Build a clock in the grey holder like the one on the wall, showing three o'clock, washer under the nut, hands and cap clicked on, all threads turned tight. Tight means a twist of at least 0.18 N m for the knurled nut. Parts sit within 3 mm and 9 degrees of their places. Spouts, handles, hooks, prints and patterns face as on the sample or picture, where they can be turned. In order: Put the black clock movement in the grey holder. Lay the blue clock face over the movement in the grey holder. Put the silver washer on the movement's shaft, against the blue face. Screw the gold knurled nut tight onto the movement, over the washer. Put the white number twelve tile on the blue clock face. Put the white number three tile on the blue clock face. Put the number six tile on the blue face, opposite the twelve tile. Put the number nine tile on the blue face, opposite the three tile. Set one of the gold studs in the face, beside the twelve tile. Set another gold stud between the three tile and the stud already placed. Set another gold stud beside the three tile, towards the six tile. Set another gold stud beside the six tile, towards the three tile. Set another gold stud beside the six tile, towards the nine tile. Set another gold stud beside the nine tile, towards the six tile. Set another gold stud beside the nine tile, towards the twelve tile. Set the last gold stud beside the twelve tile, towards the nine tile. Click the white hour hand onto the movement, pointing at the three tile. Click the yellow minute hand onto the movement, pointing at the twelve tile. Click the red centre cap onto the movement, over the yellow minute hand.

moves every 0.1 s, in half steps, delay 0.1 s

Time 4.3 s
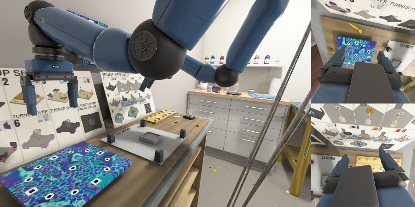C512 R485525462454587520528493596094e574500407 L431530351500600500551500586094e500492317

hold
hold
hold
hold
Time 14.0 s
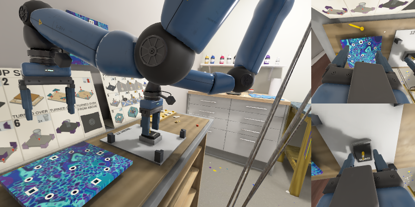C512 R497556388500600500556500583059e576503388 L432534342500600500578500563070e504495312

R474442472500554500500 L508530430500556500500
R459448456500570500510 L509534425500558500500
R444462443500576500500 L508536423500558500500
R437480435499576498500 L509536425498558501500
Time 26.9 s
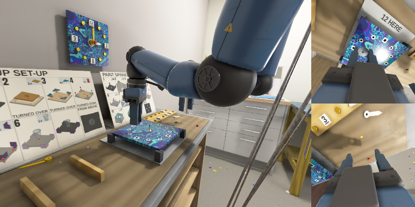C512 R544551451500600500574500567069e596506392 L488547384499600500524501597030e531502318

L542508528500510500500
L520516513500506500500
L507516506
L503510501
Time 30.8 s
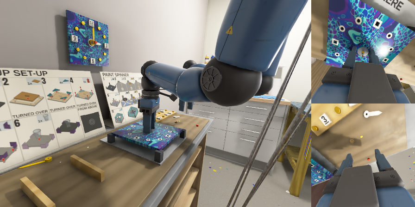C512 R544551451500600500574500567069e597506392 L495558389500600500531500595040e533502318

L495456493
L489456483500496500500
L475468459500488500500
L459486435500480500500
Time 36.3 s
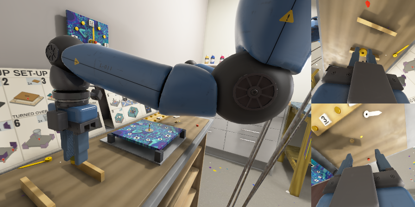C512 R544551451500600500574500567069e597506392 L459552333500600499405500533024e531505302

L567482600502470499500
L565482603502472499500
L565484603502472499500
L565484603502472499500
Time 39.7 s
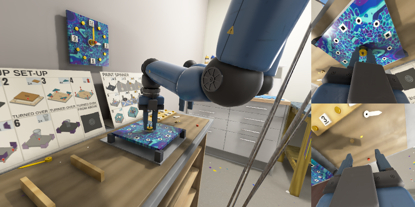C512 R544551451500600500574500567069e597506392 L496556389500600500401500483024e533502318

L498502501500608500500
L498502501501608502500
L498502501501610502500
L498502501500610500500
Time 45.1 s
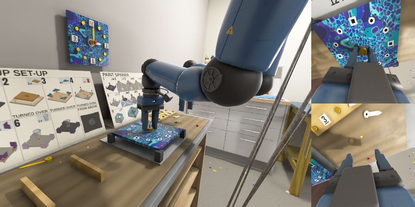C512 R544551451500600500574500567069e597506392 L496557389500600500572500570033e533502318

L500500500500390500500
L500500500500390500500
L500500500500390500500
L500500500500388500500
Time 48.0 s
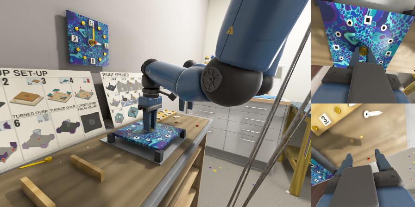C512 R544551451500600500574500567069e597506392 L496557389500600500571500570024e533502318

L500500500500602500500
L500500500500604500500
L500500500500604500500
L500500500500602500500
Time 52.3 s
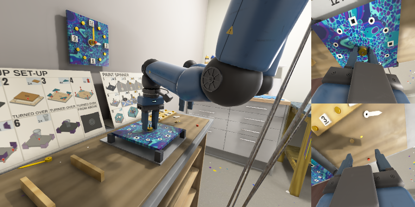C512 R544551451500600500574500567069e597506392 L496557389500600500572500570033e533502318

L500500500500390500500
L499498498500388500500
L499498498500388500500
L500500500500390500500
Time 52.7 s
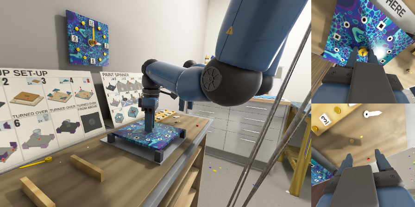C512 R544551451500600500574500567069e597506392 L496557389500600500495500600033e533502318

L500500500502390499500
L500500500502390499500
L500500500500390500500
L500498500500388500500
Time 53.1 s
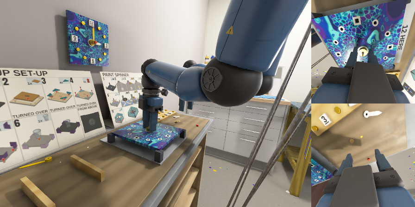C512 R544551451500600500574500567069e597506392 L496557389500600500422500563033e533502318

L502498499500396500467
L502500499500436500500
L500500500500478500500
hold
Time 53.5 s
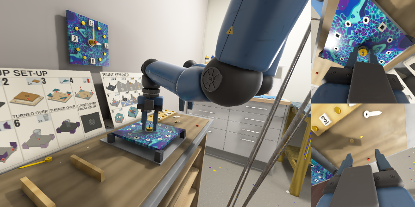C512 R544551451500600500574500567069e597506392 L496557389500600500400500508033e533502318

hold
hold
hold
hold
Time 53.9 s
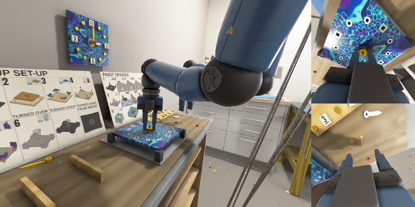C512 R544551451500600500574500567069e597506392 L496557389500600500400500508024e533502318

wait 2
L500500500500544500500
L500500500500588500500
L500500500500600500500
L500500500500602500500
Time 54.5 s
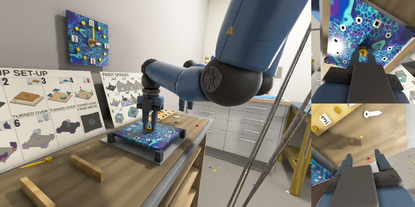C512 R544551451500600500574500567069e597506392 L496557389500600500412500548024e533502318

L500500500500604500500
L500500500500604500500
L500500500500602500500
L500500500500602500500
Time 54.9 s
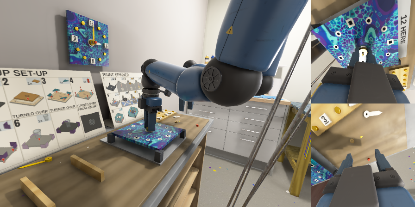C512 R544551451500600500574500567069e597506392 L496557389500600500472500596024e533502318

L500500500500604500500
L500500500500602500500
L500500500500602500500
L500500500500604500500
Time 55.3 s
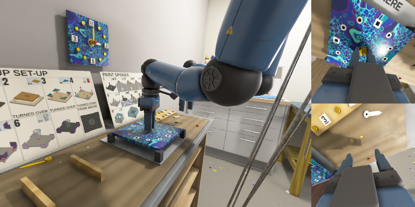C512 R544551451500600500574500567069e597506392 L496557389500600500548500588024e533502318

L500500500500604500500
L500500500500602500500
L500500500500602500500
L500500500500604500500
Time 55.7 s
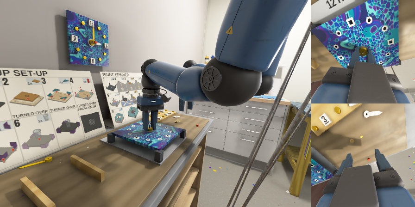C512 R544551451500600500574500567069e597506392 L496557389500600500596500528024e533502318

L500500500500604500500
L500500500500602500500
L500500500500602500500
L500500500500604500500
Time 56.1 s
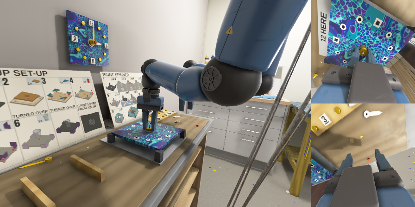C512 R544551451500600500574500567069e597506392 L496557389500600500588500452024e533502318

L500500500500604500500
L500500500500602500500
L500500500500602500500
L500500500500604500500
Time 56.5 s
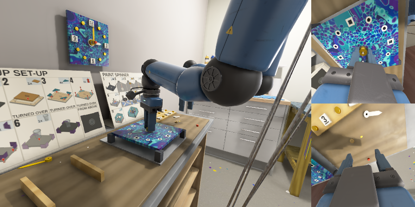C512 R544551451500600500574500567069e597506392 L496557389500600500529500404024e533502318

L500500500500604500500
L500500500500602500500
L500500500500602500500
L500500500500596500500
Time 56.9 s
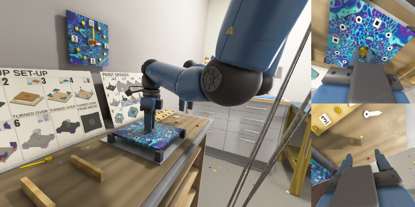C512 R544551451500600500574500567069e597506392 L496557389500600500452500412024e533502318

L500500500500560500500
L500500500500520500500
hold
hold
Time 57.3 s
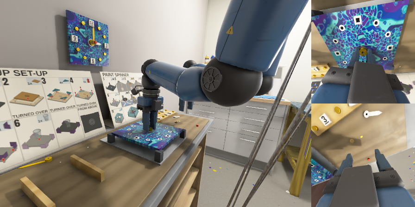C512 R544551451500600500574500567069e597506392 L496557389500600500424500435024e533502318

L500500500500500500510
L500500500500500500509
hold
hold
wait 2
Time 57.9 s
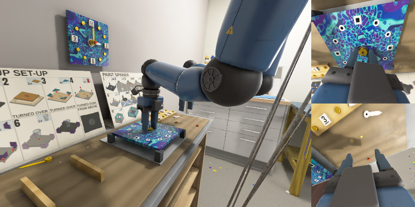C512 R544551451500600500574500567069e597506392 L496557389500600500424500435033e533502318

L500500500500474500500
L500500500500430500500
L500500500500400500500
L500500500500390500500
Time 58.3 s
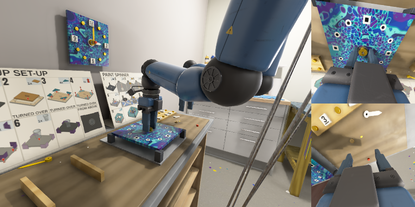C512 R544551451500600500574500567069e597506392 L496557389500600500460500408033e533502318

L500498500500390500500
L502498499500390500500
L502500499500390500500
L500500500500390500500
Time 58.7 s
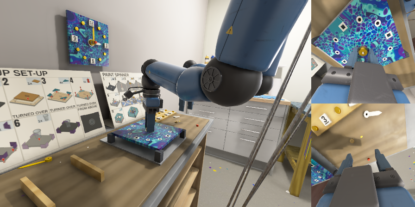C512 R544551451500600500574500567069e597506392 L496557389500600500542500409033e533502318

L500500500500388500500
L500500500500388500500
L500500500500390500500
L500498500500390500500
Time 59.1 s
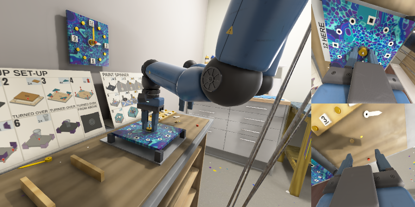C512 R544551451500600500574500567069e597506392 L496557389500600500596500471033e533502318

L500498500500388500500
L500500500500388500500
L500500500500390500500
L500498500500390500500
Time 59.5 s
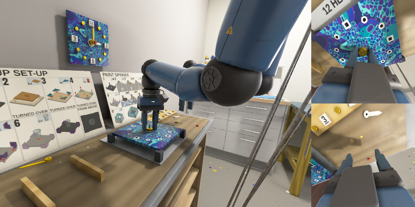C512 R544551451500600500574500567069e597506392 L496557389500600500585500553033e533502318

L502498499500390500500
L502500499502390499500
L499500498502388499500
L499500498500388500500
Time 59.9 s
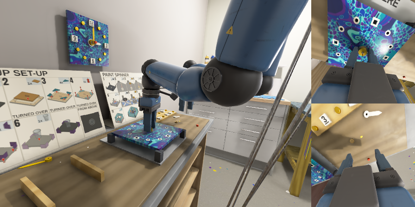C512 R544551451500600500574500567069e597506392 L496557389500600500516500599033e533502318

L500500500500390500500
L501500502500390500500
L500498500500388500500
L500498500500388500500
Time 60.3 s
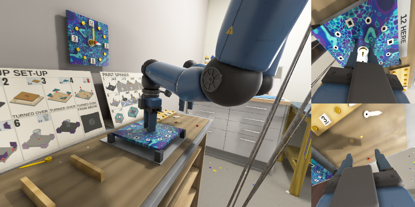C512 R544551451500600500574500567069e597506392 L496557389500600500437500578033e533502318

L500500500500390500500
L500500500500390500500
L500500500500414500467
L500500500500460500500
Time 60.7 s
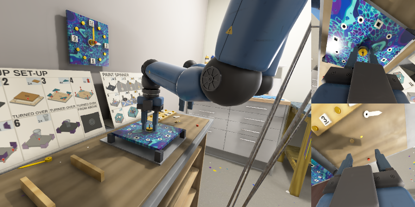C512 R544551451500600500574500567069e597506392 L496557389500600500401500512033e533502318

hold
hold
L500498500500500500500
hold
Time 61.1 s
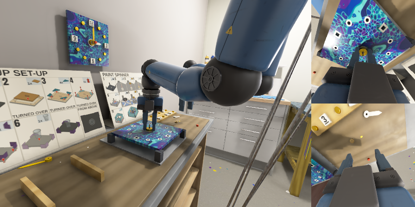C512 R544551451500600500574500567069e597506392 L496557389500600500400500508024e533502318

hold
hold
L500498500500544500500
L500498500500588500500
L500498500500602500500
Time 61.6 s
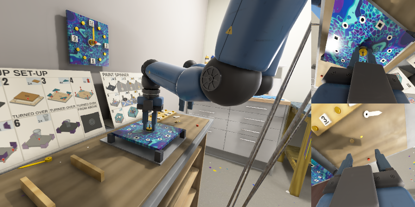C512 R544551451500600500574500567069e597506392 L496557389500600500408500540024e533502318

L500498500500602500500
L500500500500602500500
L500500500500602500500
L500500500500602500500
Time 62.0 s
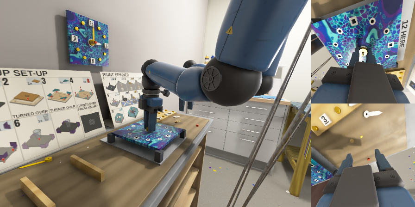C512 R544551451500600500574500567069e597506392 L496557389500600500462500593024e533502318

L500500500500604500500
L500500500500604500500
L500500500500602500500
L500500500500602500500
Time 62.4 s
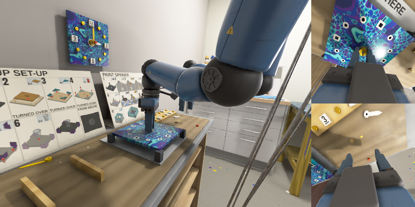C512 R544551451500600500574500567069e597506392 L496557389500600500539500592024e533502318

L500500500500604500500
L500500500500604500500
L500500500500602500500
L501500502500602500500
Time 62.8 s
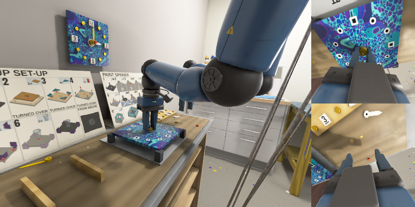C512 R544551451500600500574500567069e597506392 L496557389500600500593500538024e533502318

L501500502500604500500
L500500500500604500500
L500500500500602500500
L500500500500602500500
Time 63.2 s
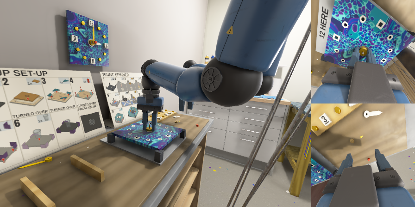C512 R544551451500600500574500567069e597506392 L496557389500600500592500461024e533502318

L500500500500604500500
L500500500500604500500
L500500500500602500500
L500500500500602500500
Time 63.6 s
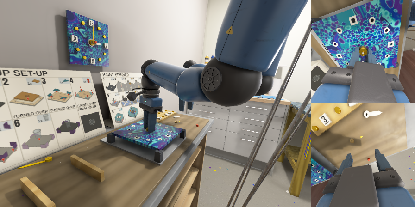C512 R544551451500600500574500567069e597506392 L496557389500600500538500407024e533502318

L502500499500604500500
L502500499500604500500
L502500499500604500500
L500500500500602500500
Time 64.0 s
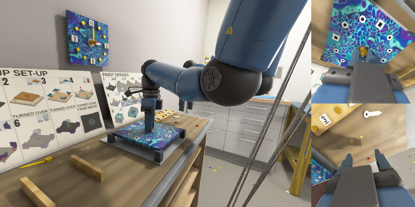C512 R544551451500600500574500567069e597506392 L496557389500600500461500408024e533502318

L500500500500594500500
L500500500500560500500
L500500500500522500500
hold
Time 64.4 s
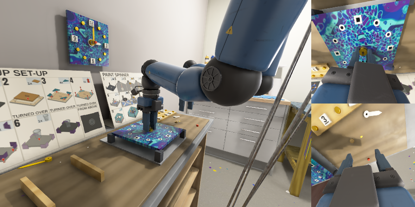C512 R544551451500600500574500567069e597506392 L496557389500600500424500435024e533502318

hold
L499500498500500500510
L499500498500500500509
hold
L500500500
L500500500500492500500
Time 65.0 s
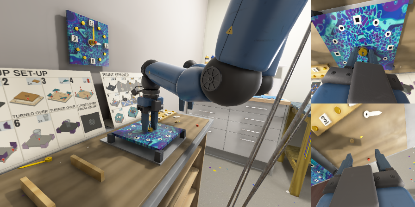C512 R544551451500600500574500567069e597506392 L496557389500600500424500435033e533502318

L500498500500452500500
L500498500500410500500
L500500500501394502500
L500500500500390500500
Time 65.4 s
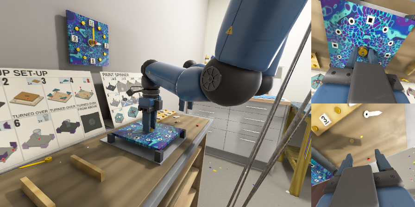C512 R544551451500600500574500567069e597506392 L496557389500600500470500405033e533502318

L502500499500390500500
L500498500500390500500
L500498500500388500500
L500500500500388500500
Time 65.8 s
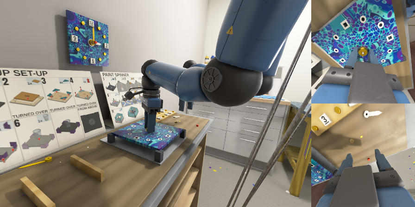C512 R544551451500600500574500567069e597506392 L496557389500600500552500414033e533502318

L500500500500390500500
L500500500500390500500
L500498500500390500500
L500498500500388500500
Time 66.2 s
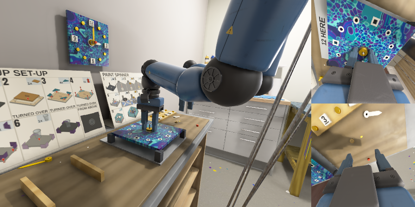C512 R544551451500600500574500567069e597506392 L496557389500600500598500482033e533502318

L500500500500388500500
L500500500500390500500
L502500499500390500500
L502498499500390500500
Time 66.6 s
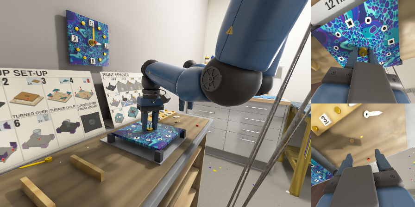C512 R544551451500600500574500567069e597506392 L496557389500600500579500562033e533502318

L500500500500390500500
L500500500500390500500
L500500500500388500500
L500498500502388499500
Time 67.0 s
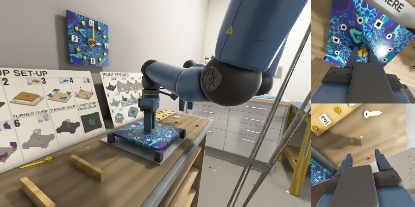C512 R544551451500600500574500567069e597506392 L496557389500600500506500600033e533502318

L500498500502390499500
L500500500500390500500
L500500500500388500500
L500500500500388500500
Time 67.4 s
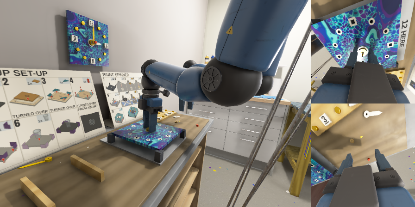C512 R544551451500600500574500567069e597506392 L496557389500600500429500571033e533502318

L500500500500390500500
L500498500500398500467
L502498499500436500500
L502500499500478500500
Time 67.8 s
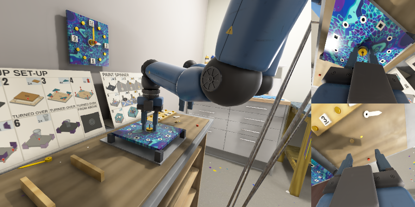C512 R544551451500600500574500567069e597506392 L496557389500600500400500509033e533502318

hold
L500500500500500500500
hold
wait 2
L500500500500546500500
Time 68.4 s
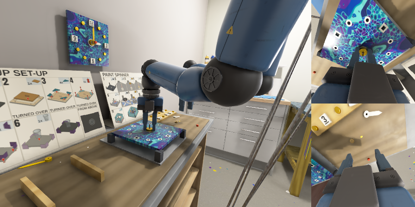C512 R544551451500600500574500567069e597506392 L496557389500600500400500507024e533502318

L500500500500592500500
L500500500500606500500
L500500500500606500500
L500500500500608500500
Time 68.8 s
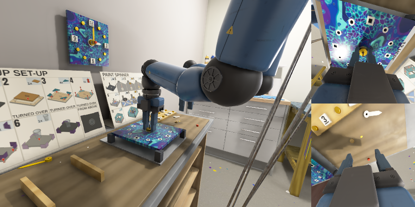C512 R544551451500600500574500567069e597506392 L496557389500600500425500566024e533502318

L500500500500608500500
L500500500500608500500
L498500501500608500500
L498500501500608500500
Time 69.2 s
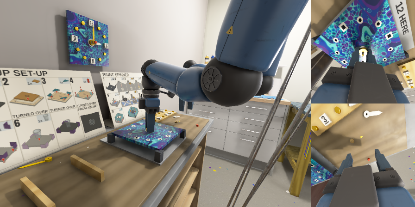C512 R544551451500600500574500567069e597506392 L496557389500600500497500600024e533502318

L500500500500608500500
L500500500500608500500
L500500500500608500500
L500500500500608500500
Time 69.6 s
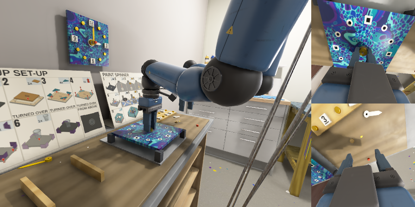C512 R544551451500600500574500567069e597506392 L496557389500600500571500570024e533502318

L500500500500608500500
L500500500500608500500
L500500500500610500500
L500500500500612500500
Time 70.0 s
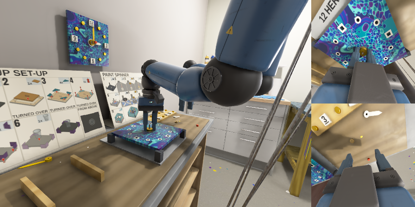C512 R544551451500600500574500567069e597506392 L496557389500600500600500498023e533502318

L500500500500614500500
L500500500500614500500
L500500500500614500500
L500500500500614500500
